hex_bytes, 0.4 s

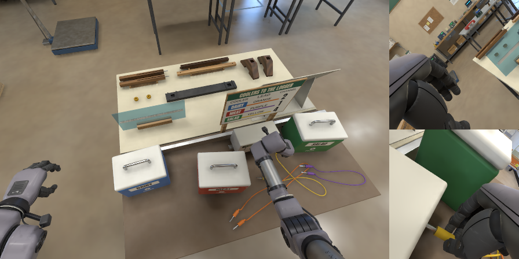R 413 822 351, -1 100 6, 98 0 20, 6, tips 14 35 125, 21 57 126, 5 55 125, -12 43 57, -28 40 51. L -466 584 150, -18 92 34, 7 36 -93, 40, tips 15 -19 124, 23 -75 126, 5 -74 125, -13 -75 122, -34 -75 110. Base. Head -15 60. Camera 1659, 0 87 50, 100 0 0

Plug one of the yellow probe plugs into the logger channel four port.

9107C87D3800800800FFF80D83A7CD8007D77EA8007DF7E68008007EF8008007EF800800800800800800948800800800800800800800800800800800800800800800800800800800800
